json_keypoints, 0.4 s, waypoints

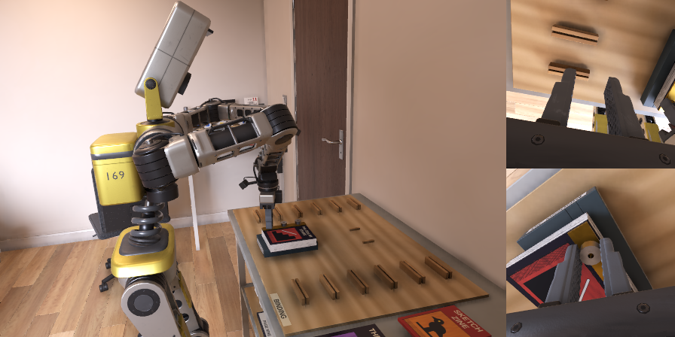R 362 67 87, 0 0 -100, 32 95 0, 20. L 449 260 216, 0 0 -100, 0 -100 0, 30. Base. Camera 112 -1045 604, 17 95 -27, 98 -20 -5
{"right": {"points": [362.7, 67.4, 206.8, 355.9, 48.2, 86.9, 368.7, 86.4, 86.8]}, "left": {"points": [449.1, 260.5, 336.3, 449.4, 234.9, 216.4, 449.5, 285.3, 216.2]}, "base": [0.0, 0.0, 0.000]}

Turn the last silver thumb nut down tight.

{"right": {"points": [362.4, 67.3, 206.9, 361.9, 39.9, 86.8, 363.1, 95.2, 86.9]}}
